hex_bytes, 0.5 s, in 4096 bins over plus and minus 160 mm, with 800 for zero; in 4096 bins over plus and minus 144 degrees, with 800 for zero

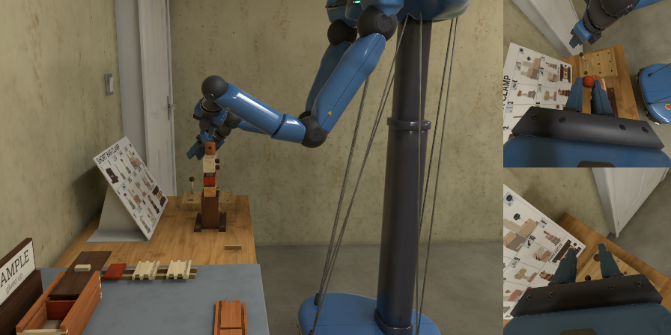R -221 352 1725, -67 68 31, 60 25 76, 41. L -146 223 1483, -17 67 72, 90 40 -15, 19. Base. Camera 540, 0 23 97, 100 0 0

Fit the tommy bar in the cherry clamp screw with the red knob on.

5E187397D7E3803719A344DB9A081C7A18336BFFFF800800800
